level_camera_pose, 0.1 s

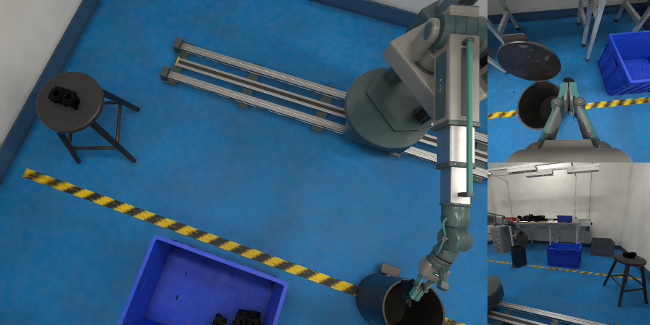R 547 1166 -126, -32 60 -74, -92 -1 39, 2. Base. Camera 1807, -1 97 26, 100 1 0
R637792218468560426408499539002 B500500500

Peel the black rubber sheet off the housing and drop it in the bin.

R637792218469560426408500539000 B480523520
